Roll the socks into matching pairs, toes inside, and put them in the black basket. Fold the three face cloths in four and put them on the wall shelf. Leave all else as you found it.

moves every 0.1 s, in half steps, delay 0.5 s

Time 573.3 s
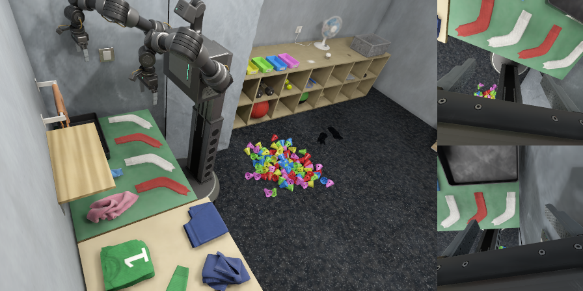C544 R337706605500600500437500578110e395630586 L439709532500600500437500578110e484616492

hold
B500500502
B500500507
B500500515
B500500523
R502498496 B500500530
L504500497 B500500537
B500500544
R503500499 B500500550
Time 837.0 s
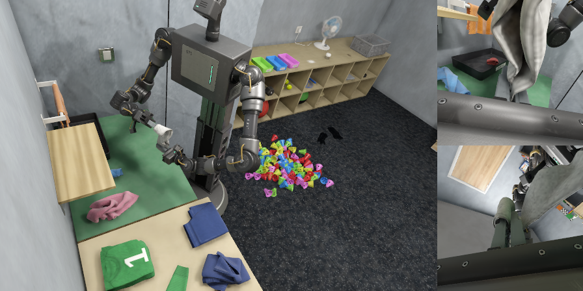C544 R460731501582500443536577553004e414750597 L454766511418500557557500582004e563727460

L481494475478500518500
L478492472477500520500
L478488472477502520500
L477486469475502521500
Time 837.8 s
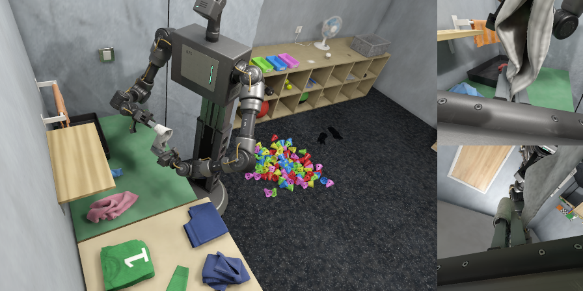C544 R460731501582500443536577553004e414750597 L448765504418497558555527579004e556725458

L477470469470502526500
L478468472470502526500
L479466475468502525500
L483466479468504525500
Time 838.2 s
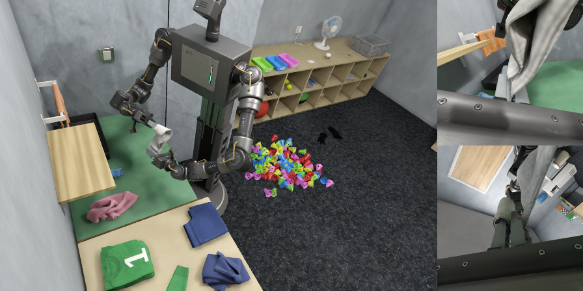C544 R460731501582500443536577553004e414750597 L443762497420495560550549572004e551722456

L484464482468504525500
L485462484468504525500
L487460485468504525500e478460481
L490460489468504525500e478456481
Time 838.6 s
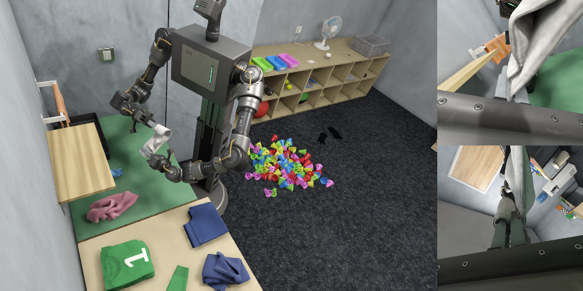C544 R460731501582500443536577553004e414750597 L439756492422493562540570559004e546718453

L491460491467504524500e482456481
L492460494467504524500e484458482
L495460496468504525500
L496460498469504523500
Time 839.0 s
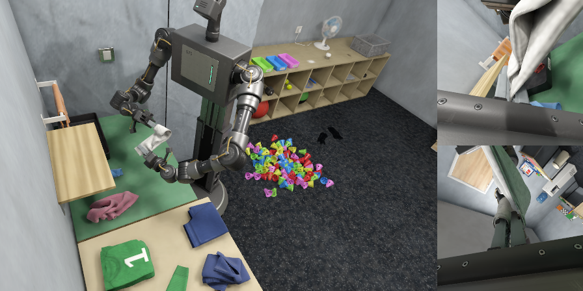C544 R460731501582500443536577553004e414750597 L436749488425494566528587540004e542712450

L498462499470504521500
L499462502470504521500
L500464504471504520500
L501464507471504520500
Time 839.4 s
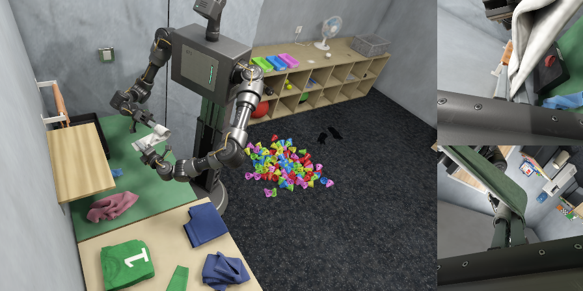C544 R460731501582500443536577553004e414750597 L434741486428497569513597518004e539703446

L503466508472504518500
L505470509475504517500
L506472507475504515500
L505474509478504514500
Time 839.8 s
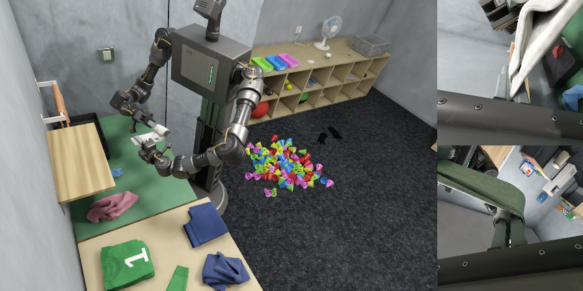C544 R460731501582500443536577553004e414750597 L433733486430500571498600498004e538694443

L505476509478504514500
L505480509481502513500
L506482507484502510500e495464496
L503488504490502507500e497476496
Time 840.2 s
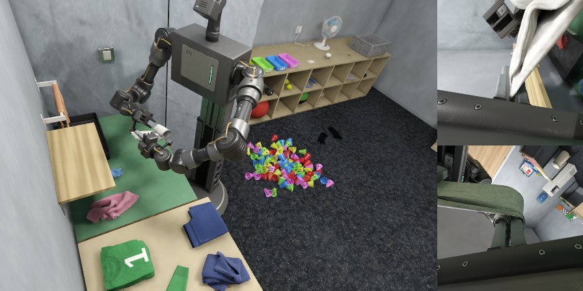C544 R460731501582500443536577553004e414750597 L434726487431505572485597479004e537685440

Le496486498
hold
hold
hold
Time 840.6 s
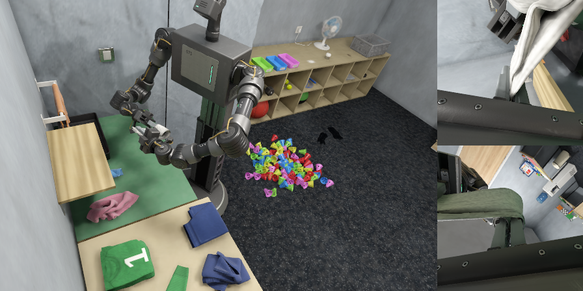C544 R460731501582500443536577552004e414750597 L435722489432510573476591465004e537677439

hold
hold
hold
hold
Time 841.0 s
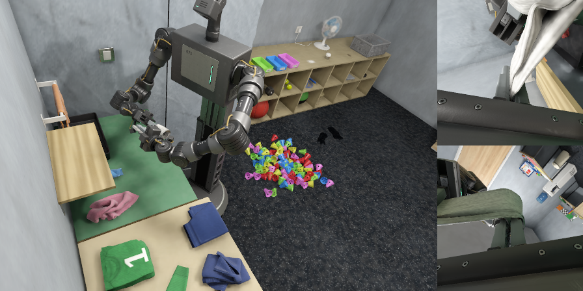C544 R460730501582500443536577552004e414750597 L435720490433511573473588461004e536674438

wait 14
L503494504496498505500
L506488507489498508500e516490494
R502500501500500500500 L512482512482498514500e523488493
R502500501497500501500 L517476517475498519500e526480492
L519476520472496522500e525480494
R499500502496500503500 L518478519469496523500e527486495
R499500502496500503500 L516484518472498522500
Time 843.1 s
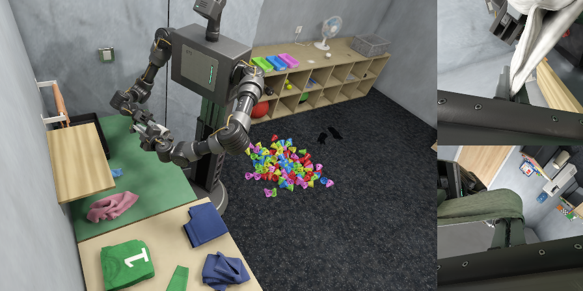C544 R460731501582500443536577552004e414750597 L435720490432511572472587460004e536674438

R500500500496500503500 L515486516475498521500
R500500500496500503500 L516490514477498520500
R500500500494500504500 L514492513477498520500
R500500500493500506500 L514496513478500518500
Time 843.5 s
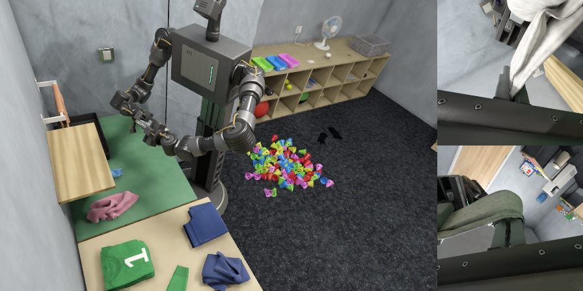C544 R460731501582500443536578551004e415750597 L438716493429514569463577447004e541671437

R500502500493500506500 L514496513476500518500
R500500500493500506500 L515496516475498519500e518510500
R500500500493500506500 L515496516475498519500e520516500
R500500500493500506500 L515498516478500518500
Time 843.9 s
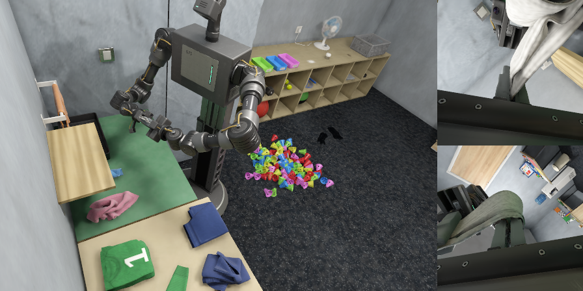C544 R460730501582500443534581548004e414750597 L442713496425515565453558433004e545669436

R500500500491500505500 L513496515478500518500
R500500500490500507500 L512498517475500519500
R500500500490500507500 L512498517475500519500
R500500500490500507500 L514498518475500519500
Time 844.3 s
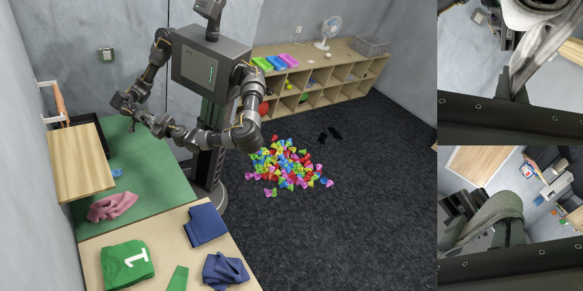C544 R460730501582500443531584544004e414749597 L444713499423516561448539424004e548668436

R500500500490500507500 L514498518475500519500
R500500500489500508500 L515498516475500519500e504504500
R500500500487500509500 L516498518476500518500e504508502
R500500500486500511500 L515500520478500518500e506514501
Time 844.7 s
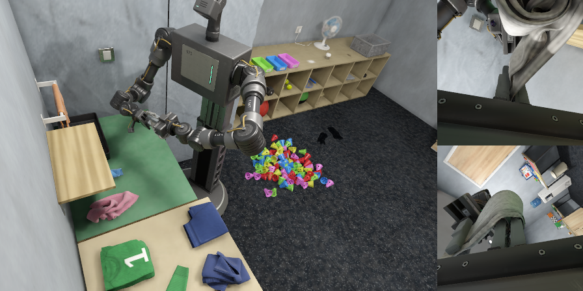C544 R460731501582500443527588539004e414749598 L447712502421516559444519419004e551670435

R499500502483500512500 L516502523477500520500e512530503
R500500500481500513500 L519508525474500523500e520544505
R500500500477500516500 L521514525472502522500e519546507
R500500500475500517500 L522520528474502523500e512546508
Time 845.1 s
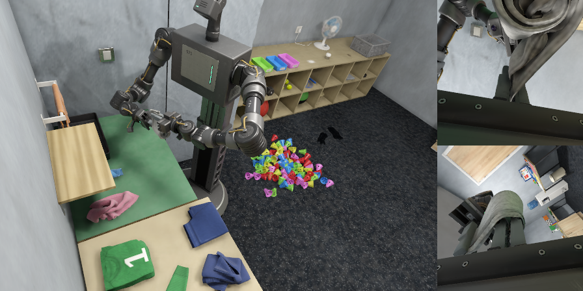C544 R460731501582500443522592532004e413749598 L450712506419515556443498418004e552672435

R500500500474500519500 L520522527475502521500e509544509
R500500500474500519500 L516524523478500518500e507540508
R500500500473500520500 L512522517482500516500
R500500500471500520500 L510524511488502512500
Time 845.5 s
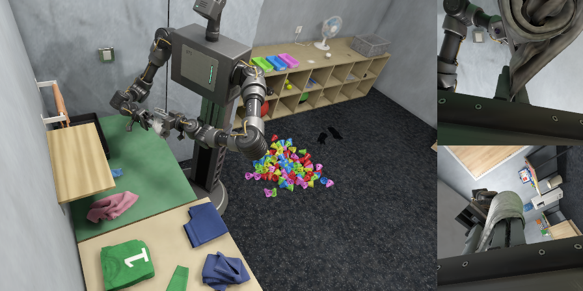C544 R460731501582500443514597521004e413749598 L453713510417512554445476420004e554677436

R500500500471500520500 L507524508490502511500
R498500499470502521500 L505526504491502509500
R500500500468500521500 L505528504492502507500
R500500500470500521500e503500499 L503526504495502506500
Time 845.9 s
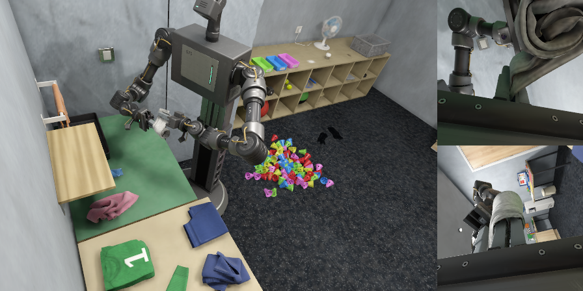C544 R460731501582500443502600503004e412749598 L457718515415510552449456426004e557685438

R500498500474500519500 L504524502496500505500
R500498500480500515500 L502518501498500504500
R500500500484500510500 L502514501496500503500
hold
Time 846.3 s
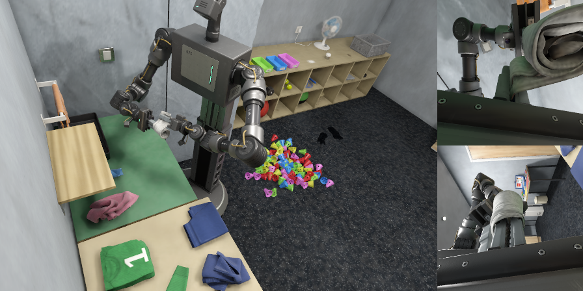C544 R460731501582500443487598482004e411748599 L458722516416507553451448430004e558691439

L501504503
hold
hold
hold
